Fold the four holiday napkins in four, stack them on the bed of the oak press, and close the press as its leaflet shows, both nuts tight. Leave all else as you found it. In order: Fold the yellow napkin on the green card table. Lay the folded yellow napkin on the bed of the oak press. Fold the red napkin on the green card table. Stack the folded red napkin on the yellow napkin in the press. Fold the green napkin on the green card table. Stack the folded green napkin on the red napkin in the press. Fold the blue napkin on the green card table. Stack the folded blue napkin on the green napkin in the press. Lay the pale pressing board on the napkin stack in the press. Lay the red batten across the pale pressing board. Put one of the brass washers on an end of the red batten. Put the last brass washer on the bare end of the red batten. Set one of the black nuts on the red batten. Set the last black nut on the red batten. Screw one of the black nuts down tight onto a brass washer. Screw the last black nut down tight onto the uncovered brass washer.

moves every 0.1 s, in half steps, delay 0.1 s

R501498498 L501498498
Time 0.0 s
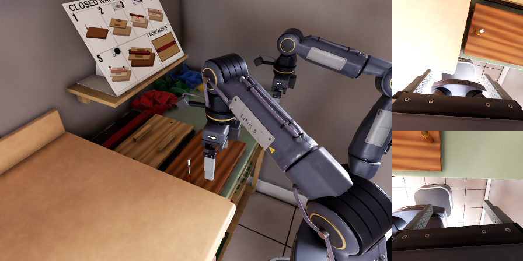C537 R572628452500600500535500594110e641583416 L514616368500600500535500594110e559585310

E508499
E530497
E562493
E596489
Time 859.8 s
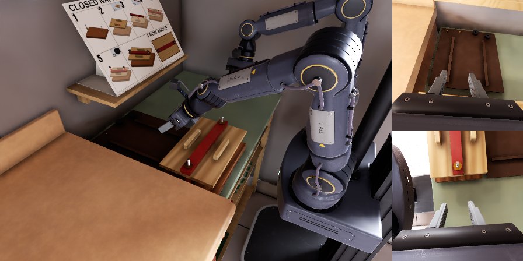C537 R540628474485595471411500546044e616542462 L475632429437571531544500590047e557547363

R519500531e505498514 L469508584502500503500
R509498515 L472518578504500505500
R504498502 L471524573504500505500e460526566
L472528572502500506500e462532565
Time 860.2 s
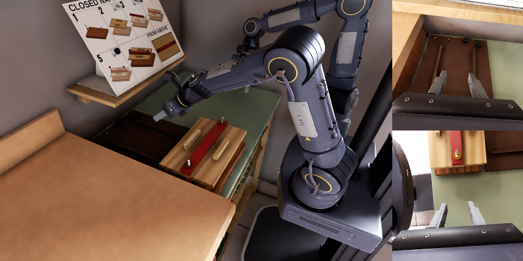C537 R544628481484594470411499546044e618542466 L468635447435569532544500590047e548551378

L472526572502500506500e466534564
L473526574502500506500
L473526574504500505500
L474526571504500505500
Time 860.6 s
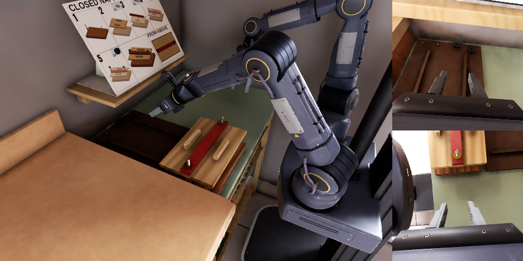C537 R544628481484594470411499546044e618542466 L461641462433566533544501590047e540558392

L471530563
L468538547
L467544536502500503500
L464546533
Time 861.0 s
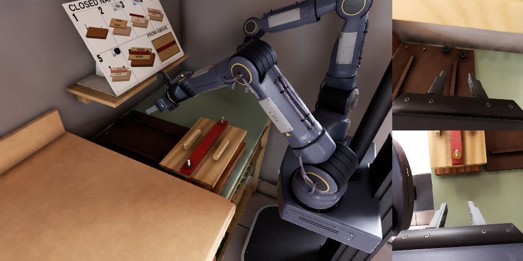C537 R544628481484594470411499546044e618542466 L455648476431565533544500590047e535568403

L466544534
L464546533500500503500
L474534522
L489516511
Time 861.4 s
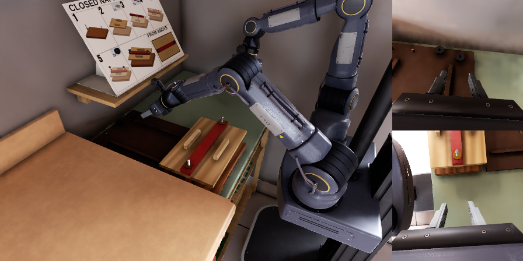C537 R544628481484594470411499546044e618542466 L447658483430563534544500590047e529579412

hold
hold
hold
hold
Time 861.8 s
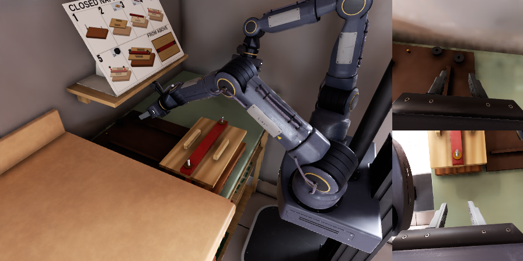C537 R544628481484594470411500546044e618542466 L445661485430563534544501590047e528581413

hold
R500500497 L500498497
hold
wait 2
L488500507
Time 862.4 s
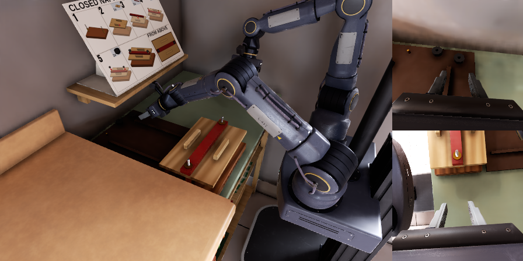C537 R544628481484594470411500546044e618542466 L445661484430563534544501590047e528581413

L473504514
L465508517
L465508520
L466506519
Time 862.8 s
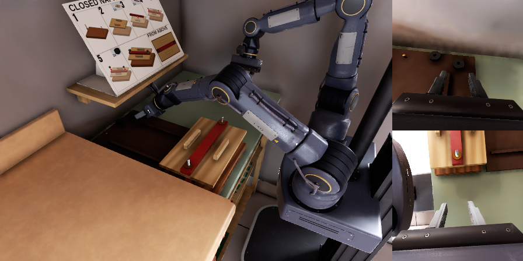C537 R544628481484594470411500546044e618542466 L439662488430563534544501590047e525587414

L468506517
L471508512
L480510510501502502497
L485510507
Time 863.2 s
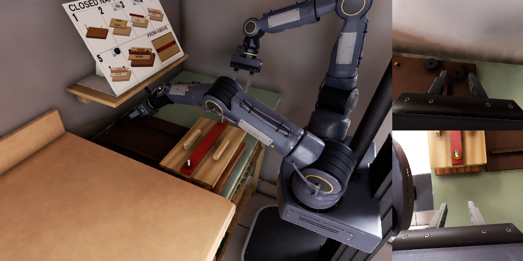C537 R544628481484594470411499546044e618542466 L433664491430563534544501590047e521597415

L485508507
L485510507
L488508507
L492504503
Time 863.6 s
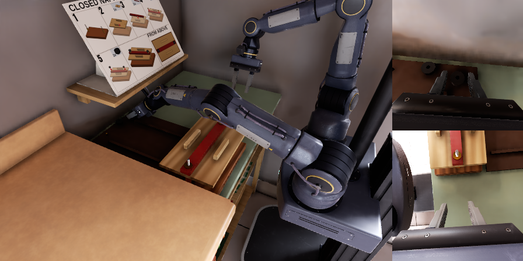C537 R544628481484594470411499546044e618542466 L429666493430563534544501590044e520603416

hold
hold
L502498499500500500494
hold
hold
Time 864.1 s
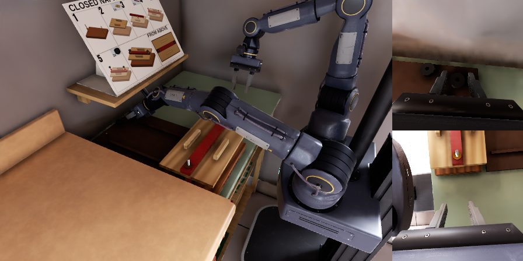C537 R544628481484594470411500546044e618542466 L428667493430562534544501590044e519606417

hold
L503498498500500500496
hold
hold
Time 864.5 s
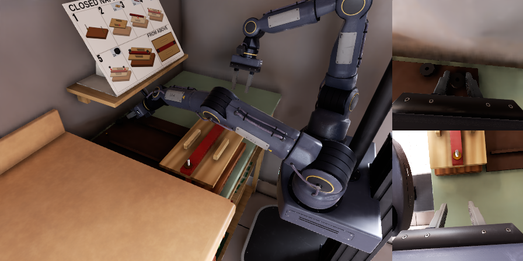C537 R544628481484594470411500546044e618542466 L428667493430563534544501590034e519606417

L502498499500500500495
hold
L502498499500500500497
hold
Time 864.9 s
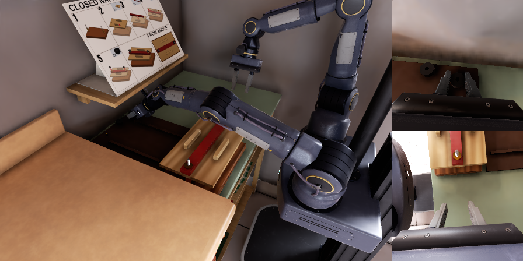C537 R544628481484594470411500546044e618542466 L428667493430563534544501590029e519606417

L502498499500500500490
L503498498500500500490
L503498498502498499490
hold
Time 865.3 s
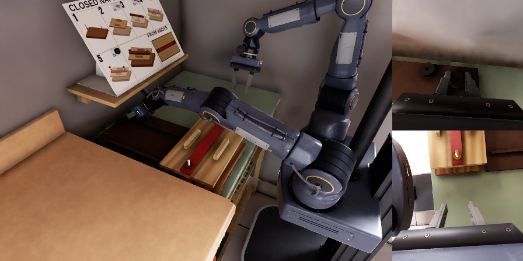C537 R544628481484594470411500546044e618542466 L428667493430563534544501590029e519606417

L502498499500500500500
hold
L502498499
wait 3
L508490497
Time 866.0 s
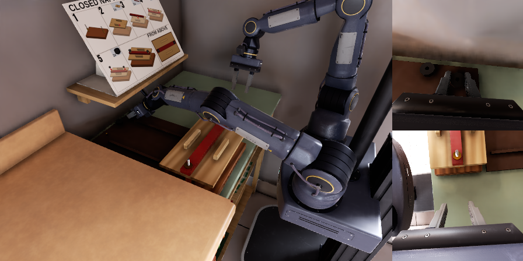C537 R544628481484594470411500546044e618542466 L428667493430563534544500590029e519606417

L511484494
L517480492
L523484490
L524482489
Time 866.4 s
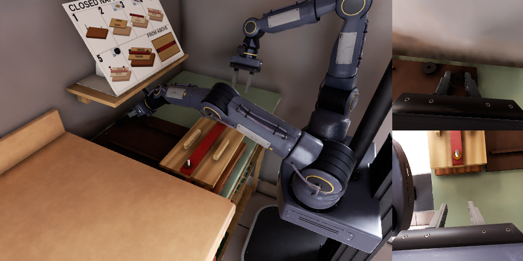C537 R544628481484594470411500546044e618542466 L431664492430563534544500590029e520602416

L526484488
L537486479
L548484473e522438486
L554484471e527438486
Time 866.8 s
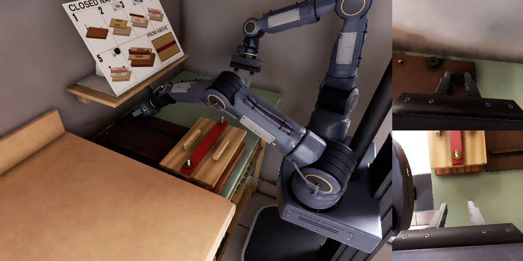C537 R544628481484594470411500546044e618542466 L437661489430563534544500590029e523592414

L552482470500500500500e530442490
L550474469500502500500e531444484
L544462471500504500500e527444476
L541456471500504500500e525448470
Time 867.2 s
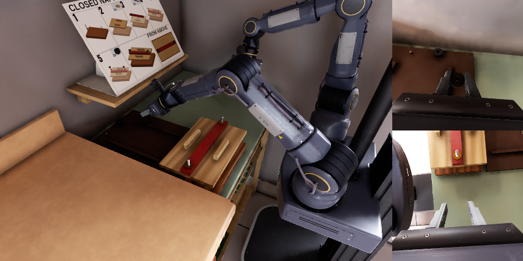C537 R544628481484594470411500546044e618542466 L447657483430563535545500589029e529579411

L541456471500504500500e524452466
L541456471500504500500
L542456470500506500500
L550456464500512500500
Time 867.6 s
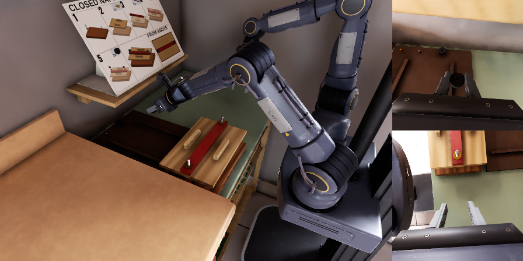C537 R544628481484594470411500546044e618542466 L456647477431562538548500588029e535568404

L561460455500518500500
L565462453499522498500
L566462451499522498500
L566464451500522500500
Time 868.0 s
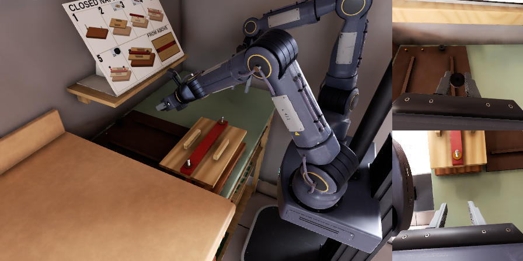C537 R544628481484594470411500546044e618542466 L468639468437563546559500581029e542557392

R502498499 L566468451500524500500
L570480453500526500500
L574494455500526500500
L578502457500528500500e525488430
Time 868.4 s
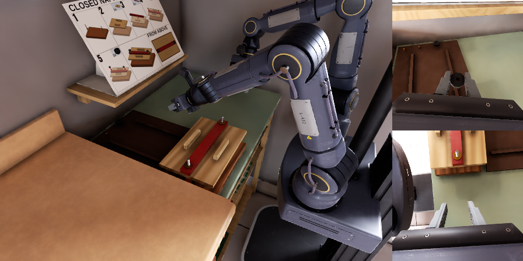C537 R544628481484594470411500546044e618542466 L482633458446563557573500569029e551550377

L577504458500528500500e519496427
L577504456500528500500e525498430
L577504456500528500500e535496440
L578504457500526500500e543492454
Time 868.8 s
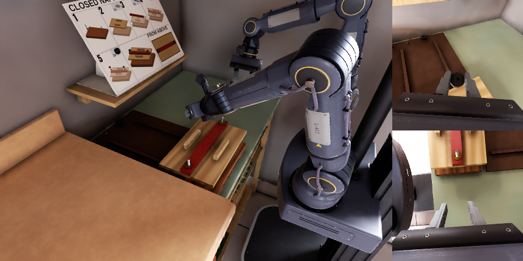C537 R544628481484594470411500546044e618542466 L498634448458562566585500553029e557548362

L575504460500526500500e546492465
L560510469500518500500e532496476
L544518476499512498500
L534520481499508498500
